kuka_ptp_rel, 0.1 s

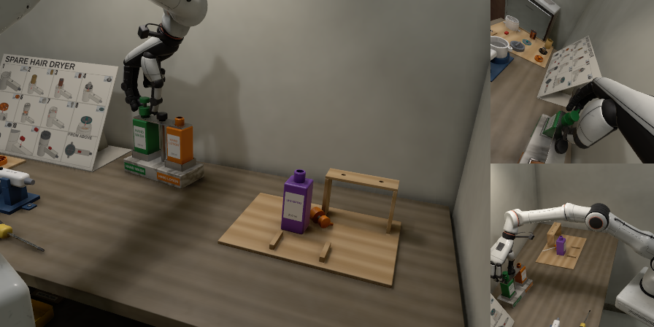R joints -24 56 50 16 79 -108, 684 428 1005, 1 0 -100, -12 99 0, 39, tips 21 36 177, 34 97 178, 9 96 178, -14 57 94, -31 55 84. Torso joints 583. Base. Camera 61 -552 1306, 67 65 -37, 71 -71 4

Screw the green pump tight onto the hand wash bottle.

GRIP(39.4)
